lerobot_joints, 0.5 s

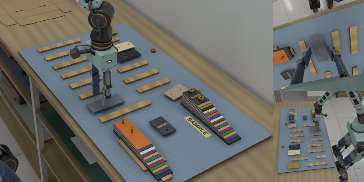R joints 10 32 -17 122 19 29 -42, 396 -172 68, 0 0 -100, 0 100 0, 55. Torso joints 397. Base. Camera -142 -1113 894, 47 65 -60, 83 -55 5
{"j1.pos": 10.4, "j2.pos": 32.1, "j3.pos": -17.3, "j4.pos": 121.8, "j5.pos": 19.4, "j6.pos": 29.0, "j7.pos": -42.5, "grip.pos": 40, "t1.pos": 396.7, "forward.pos": 0.0, "left.pos": 0.0, "turn_left.pos": 0.0}

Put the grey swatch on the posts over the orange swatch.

{"j1.pos": 12.5, "j2.pos": 35.3, "j3.pos": -14.9, "j4.pos": 122.0, "j5.pos": 21.5, "j6.pos": 24.9, "j7.pos": -44.0, "grip.pos": 40, "t1.pos": 396.7, "forward.pos": -0.1, "left.pos": -0.1, "turn_left.pos": 0.0}
